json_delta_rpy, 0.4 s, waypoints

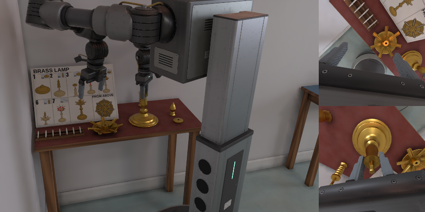R 448 -70 851, 1 0 -100, -45 89 0, 33. L 456 234 943, 24 4 -97, 22 -98 1, 110. Base. Camera -706 910 1496, 66 -62 -42, -67 -74 4

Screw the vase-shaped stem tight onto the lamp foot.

{"right": {"position": {"x": -0.3, "y": 0.9, "z": -0.2}, "rotation": {"roll": 0.0, "pitch": 0.0, "yaw": -0.1}, "grip": 0.41}, "left": {"position": {"x": -0.2, "y": -0.1, "z": 0.1}}}
